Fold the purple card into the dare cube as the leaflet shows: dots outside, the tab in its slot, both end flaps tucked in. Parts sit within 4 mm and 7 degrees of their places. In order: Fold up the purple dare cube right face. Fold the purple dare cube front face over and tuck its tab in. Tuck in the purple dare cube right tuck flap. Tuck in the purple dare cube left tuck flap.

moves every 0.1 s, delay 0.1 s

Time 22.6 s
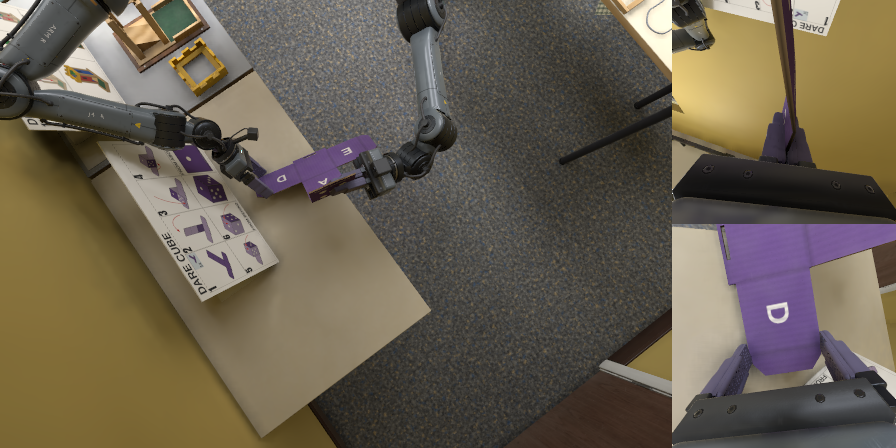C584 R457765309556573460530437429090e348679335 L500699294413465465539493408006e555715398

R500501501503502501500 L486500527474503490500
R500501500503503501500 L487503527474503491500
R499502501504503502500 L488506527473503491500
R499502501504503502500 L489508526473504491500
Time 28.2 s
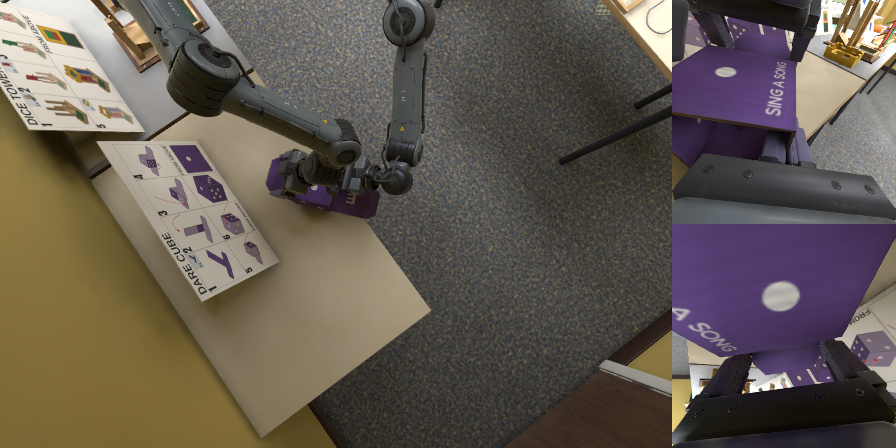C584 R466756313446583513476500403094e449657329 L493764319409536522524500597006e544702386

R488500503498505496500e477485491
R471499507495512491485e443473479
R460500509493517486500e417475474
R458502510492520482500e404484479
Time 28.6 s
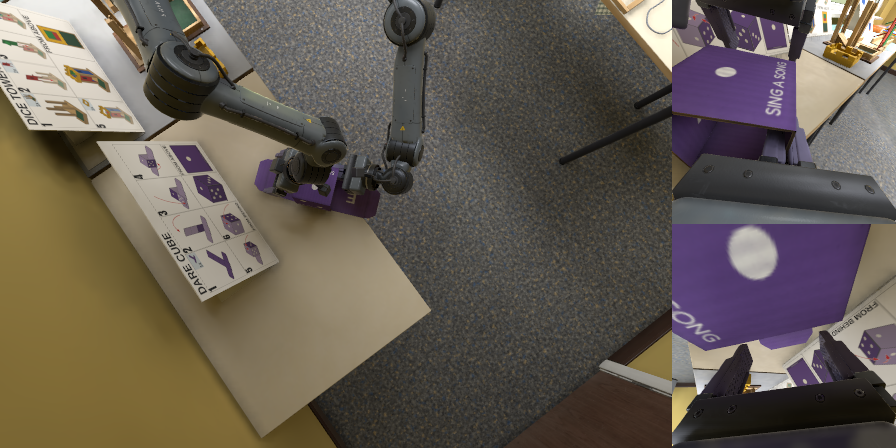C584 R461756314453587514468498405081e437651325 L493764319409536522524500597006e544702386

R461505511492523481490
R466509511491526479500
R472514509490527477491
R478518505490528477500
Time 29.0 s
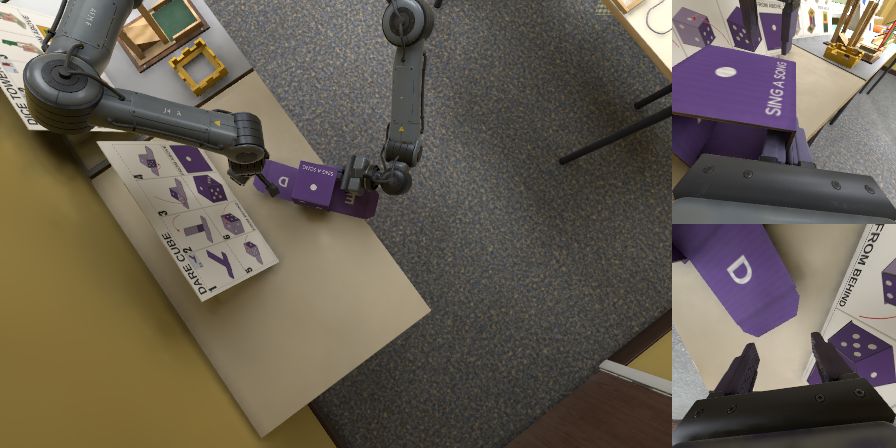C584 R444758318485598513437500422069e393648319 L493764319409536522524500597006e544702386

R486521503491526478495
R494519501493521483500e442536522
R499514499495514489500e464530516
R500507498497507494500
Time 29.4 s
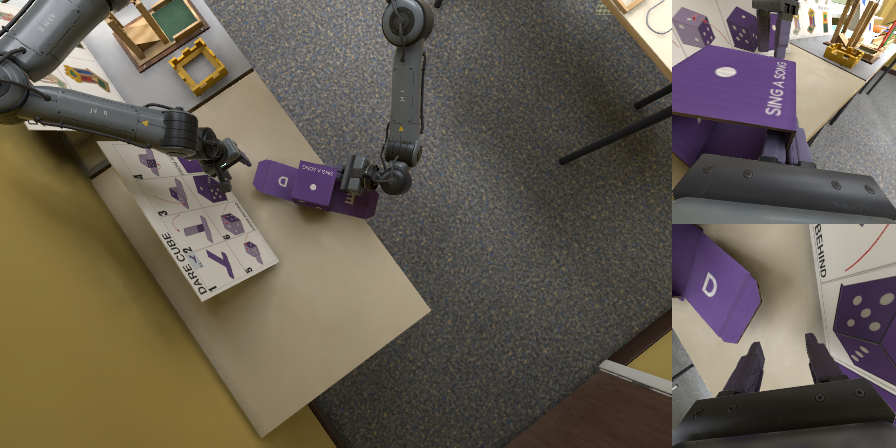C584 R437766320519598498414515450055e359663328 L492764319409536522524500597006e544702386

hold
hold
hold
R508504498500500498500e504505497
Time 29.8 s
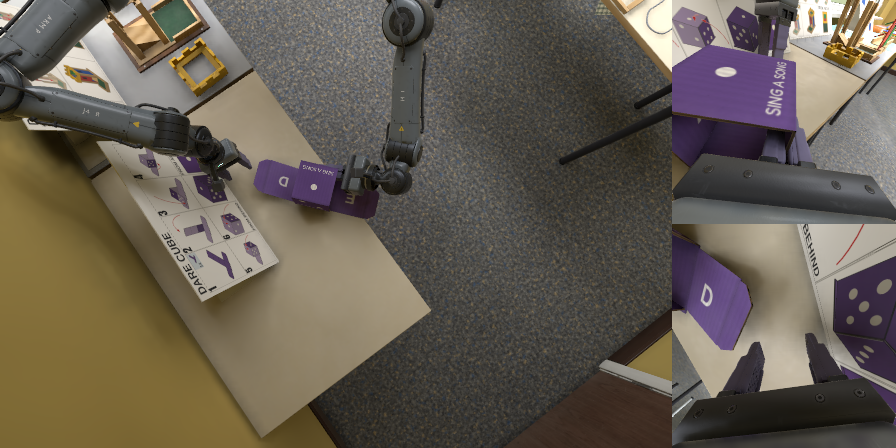C584 R437768319524597494412519456055e355667330 L493764319409536522524500597006e544702386

R515507497499500496500e502511497
R516503497497500491500e490516506
R514496497496500486500e476517517
R511490497496500483500
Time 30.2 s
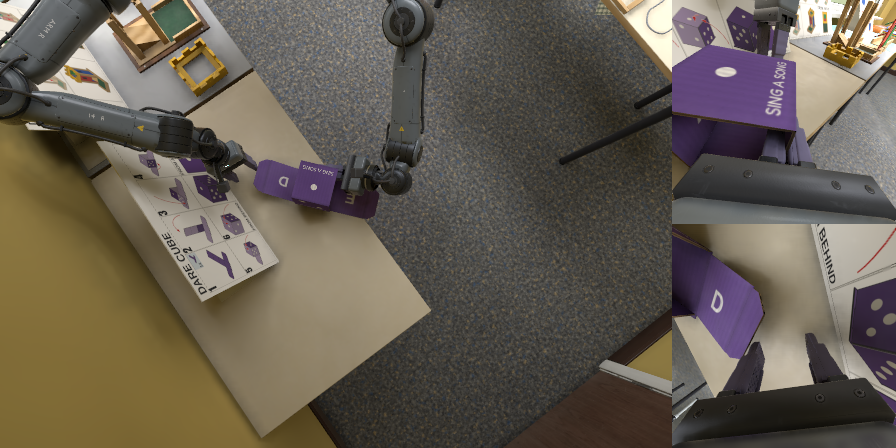C584 R442770318531595492414524455055e354671330 L493764319409536522524500597006e544702386

R512485497496500482500
R512483497497500487500
R513482496498500492500
R515481496499500495500
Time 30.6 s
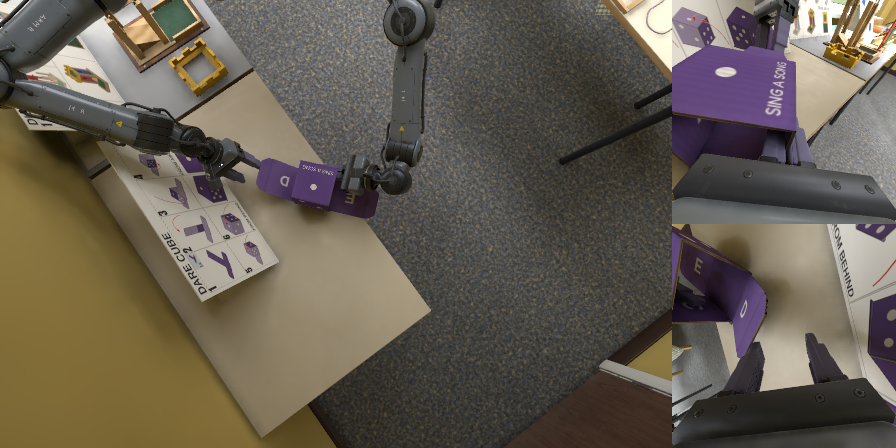C584 R447764317552585487422541453055e343676339 L492764319409536522524500597006e545702386

R517481496
R520483495
R523484494e516496484
R524485494e519497484
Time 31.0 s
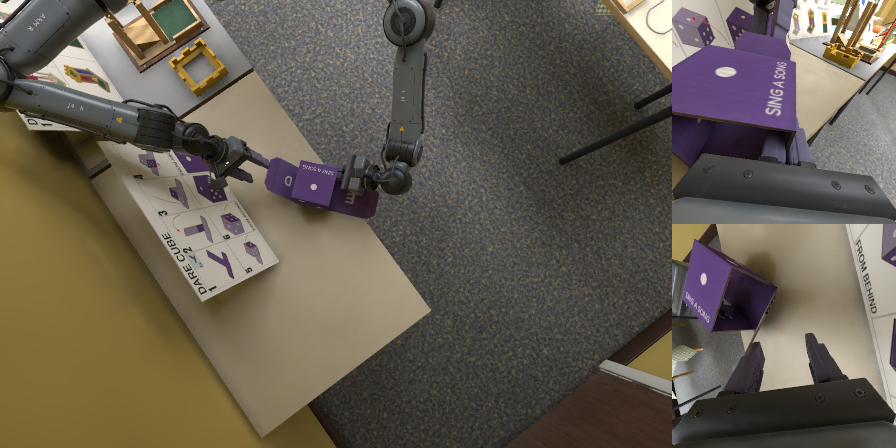C584 R455756315555582487423544453055e346674336 L493764319409536522524500597006e544702386

R524487494e520494484 L500501500
R524488494e520493485
R523489495e521491486
R521492495
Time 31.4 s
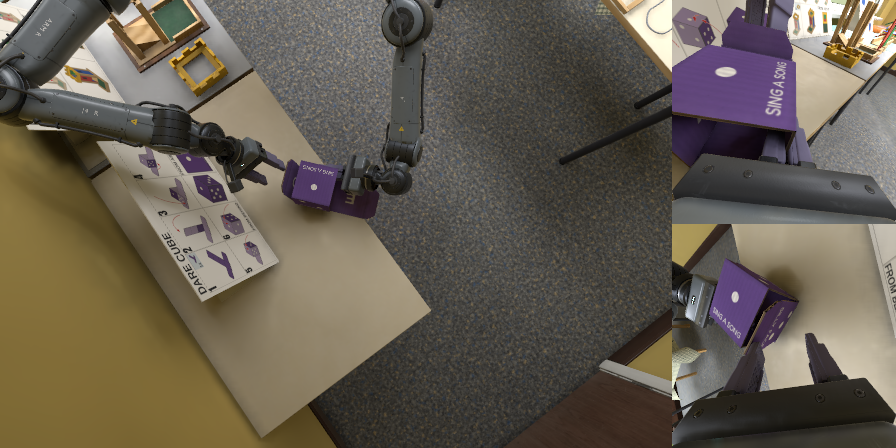C584 R465750313555582487423544453055e355671329 L493764319409536522524500597006e543702386

R518495495
R513499497500500501500
R508500498500500503500
R503502499501500507500
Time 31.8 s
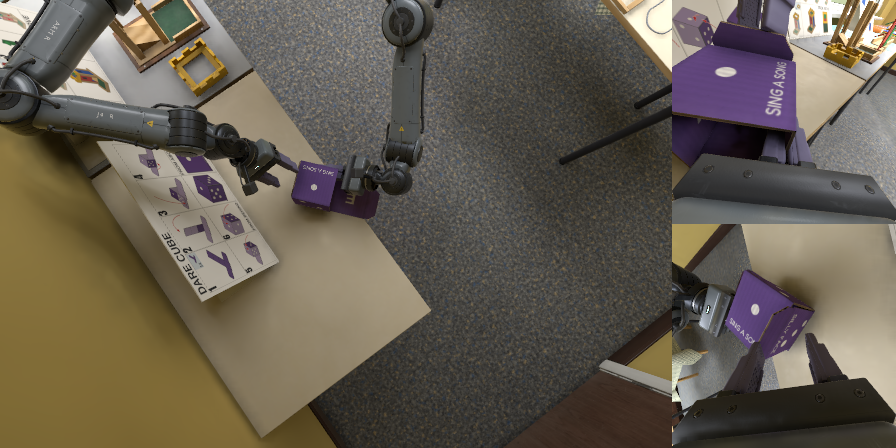C584 R473747311555583487423543453055e363669324 L493764319409536522524500597006e544702386

R500503500503500510500
R496505501503500510500
R492507502502500508500
R490511503500500504500
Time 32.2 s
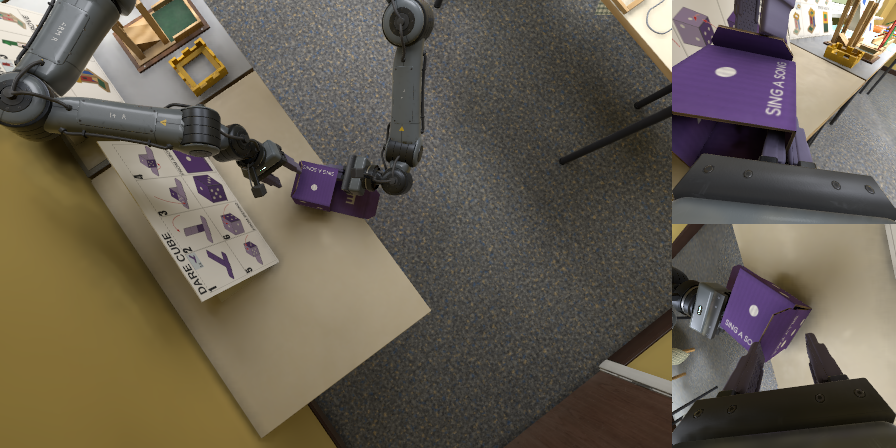C584 R474747310545589489419536454056e371665321 L493765319409536522524500597006e544702386

R492513503499500499500
R494513502498500493500
R496511502497500487500
R498509501496500484500
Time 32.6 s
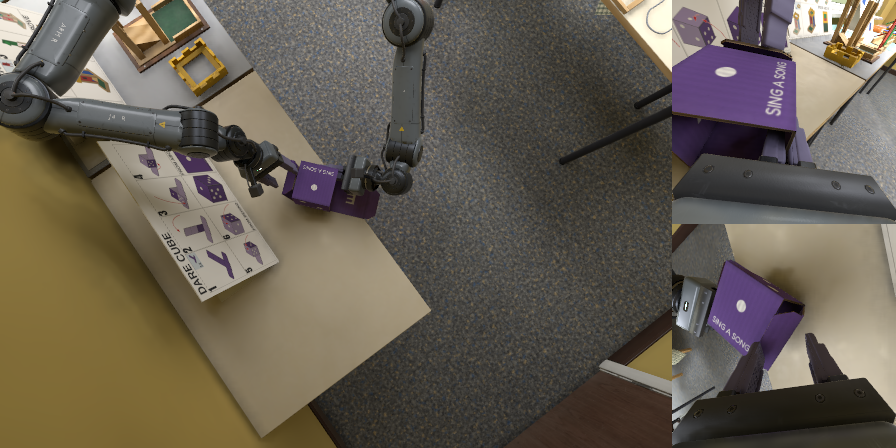C584 R471751311547587488420537453055e367668323 L493764319409536522524500597006e544702386

R500509501496500483500
R502507501496500482500
R504505500495500482500
R505503499496500485500
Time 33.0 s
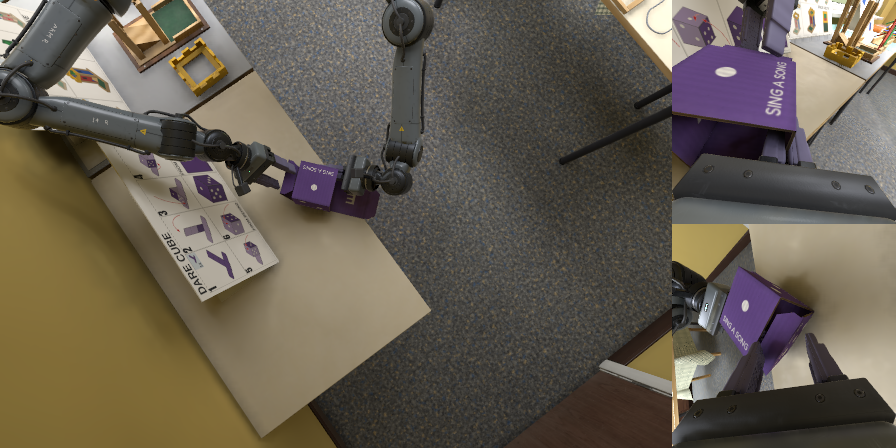C584 R472754311568571484432554451055e354677330 L493764319409536522524500597006e544702386

R506503499497500489500
R507502499498500494500
R507501499
R505498499
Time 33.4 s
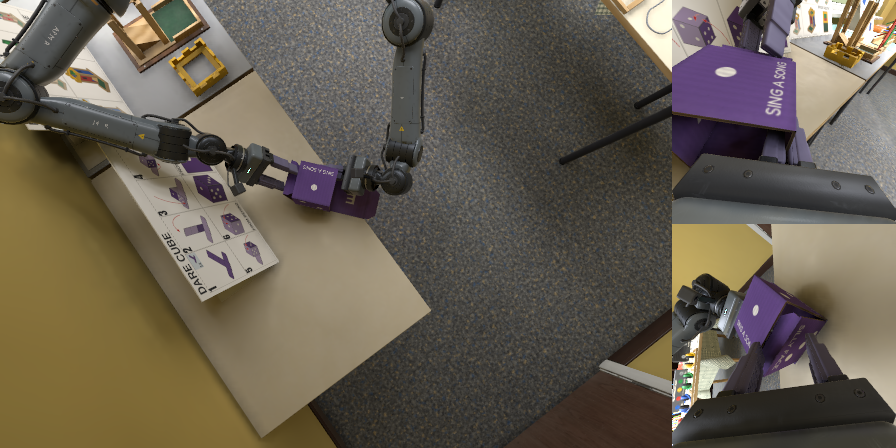C584 R474754310580558481442563448055e351681333 L493764319409536522524500597006e544702386

R503496500
R503495500500500504500
R506495499501500507500e512489490
R509495498502500511500
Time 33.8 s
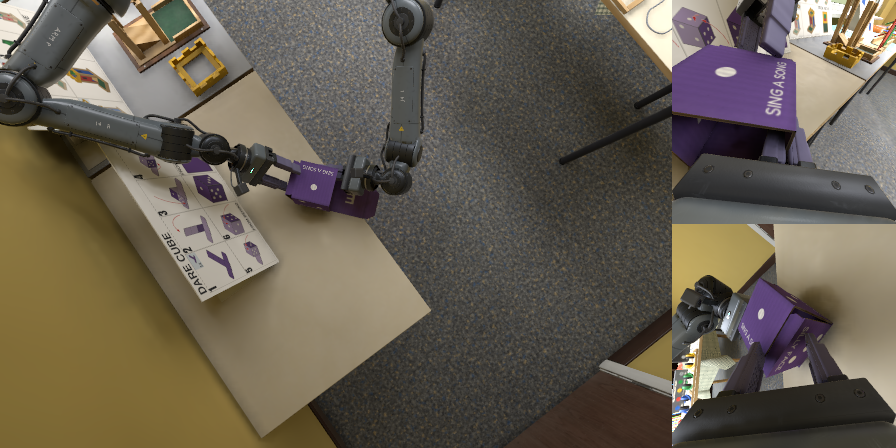C584 R476752310578560481441562448055e353680331 L493764319409536522524500597006e544702386

R511496497503500513500
R511497497503500513500
R508498498503501512500
R506498498502501511500
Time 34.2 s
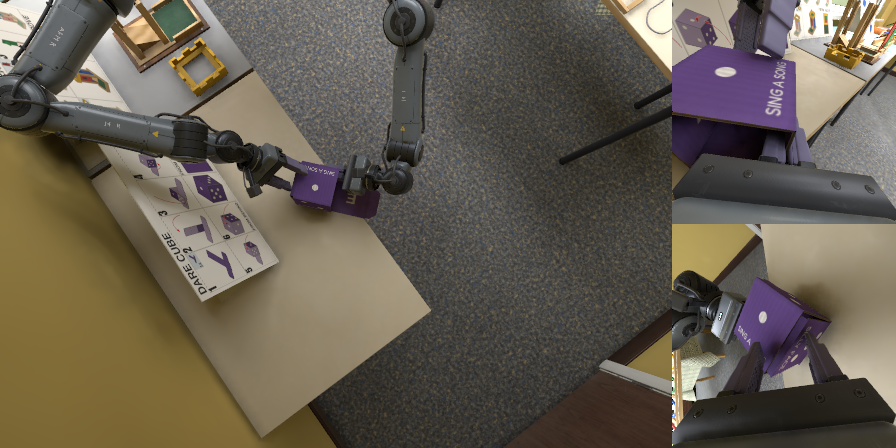C584 R480751309566573484430552451055e363674324 L493764319409535522523500597006e544703386

R505499498502500509500
R503499499501499505500
R501499499500500502500
hold
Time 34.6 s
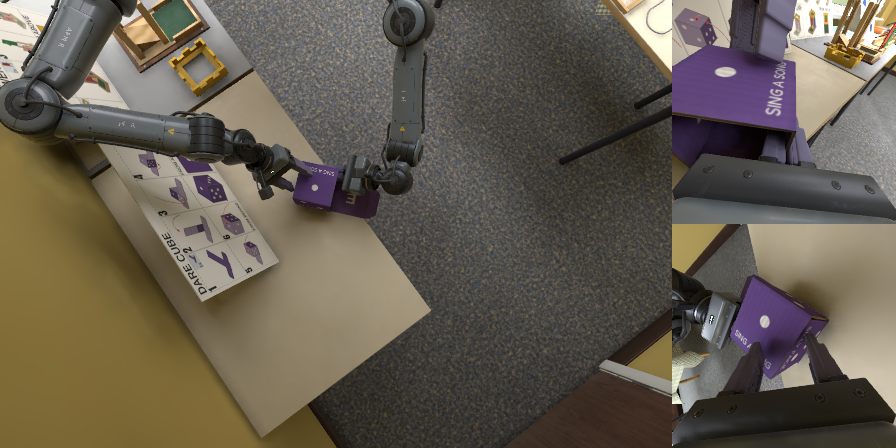C584 R481751309556582486424544453055e371670321 L493764318409535522523500597006e544703386

hold
R496494500 L497501500500498499500
R492488501500499500460 L494501499500494499500
R491483500500499500460 L492500499500489500500
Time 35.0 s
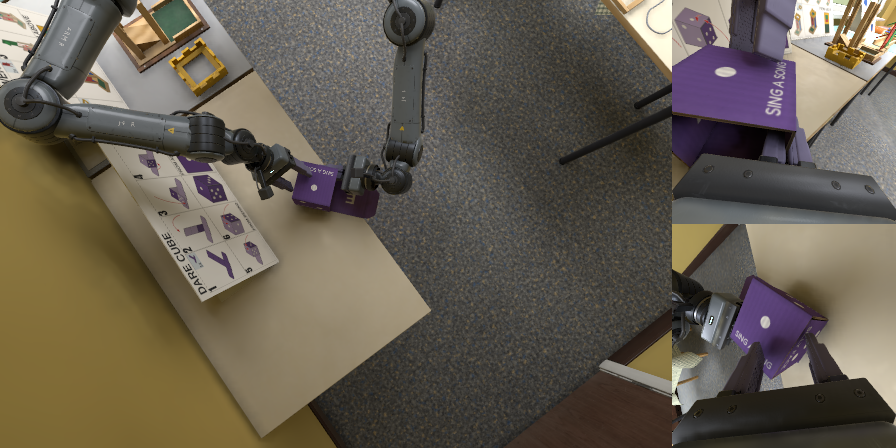C584 R481749308555582486423544453055e371669321 L492765319409536521522500598006e545702386

R495480498500500500460 L490500498500487500500
R499486496 L491500497500486500500
R502493493500500500460 L491500497500486500500
R508500489500500500465 L491500496500486500500
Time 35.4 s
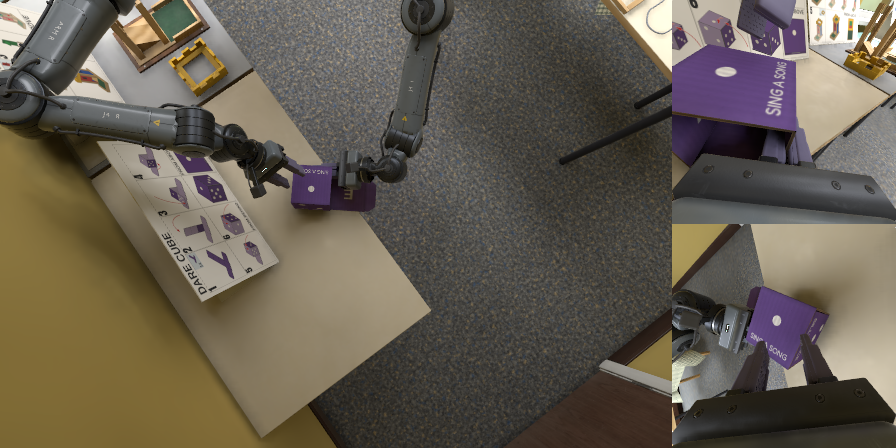C584 R478742308555582486424544453035e368667323 L488765318407536504504500600006e554695389

R515503485 L491500496500486500500
R521508481e524498490 L493500497500489500500e513496508
R524510480 L495500498500492500516e510500507
R517506487 Le505501504
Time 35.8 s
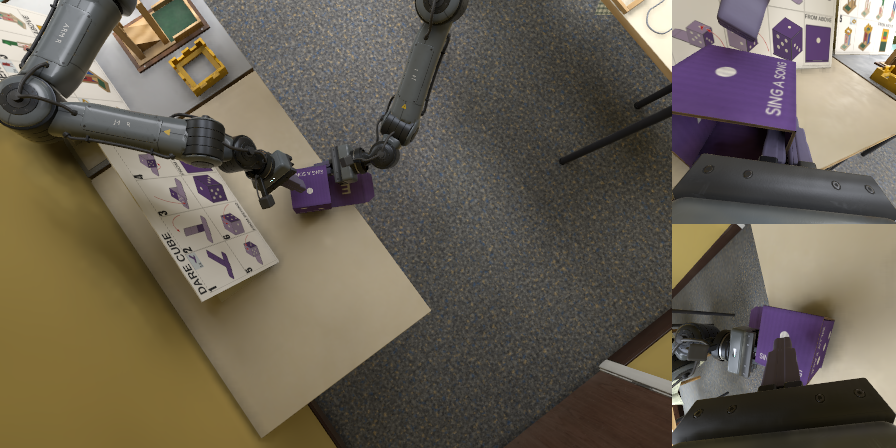C584 R484743301555582486423544453000e374666320 L484765316408536486485500599006e560692392

hold
hold
hold
hold
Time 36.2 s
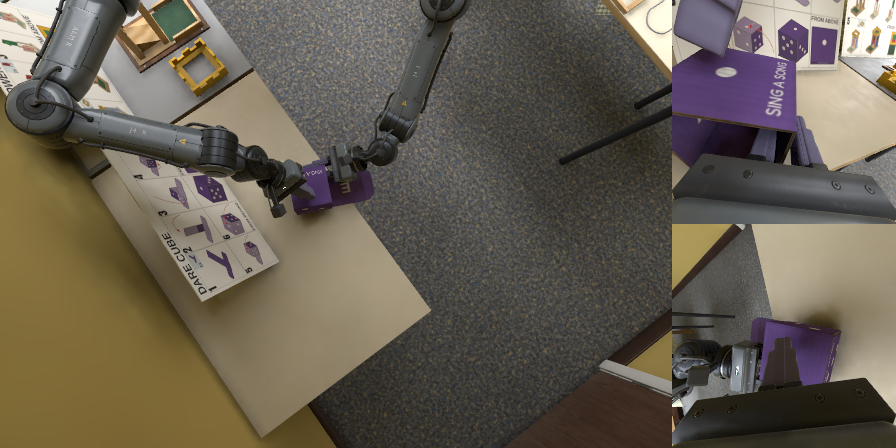C584 R489745298555582486424544453000e379666318 L484765316408536482481500598022e562692393

R501501500 L502499500
R500503500 L509496502
R500506500 L519492504500500500506
R500506500 L531487505
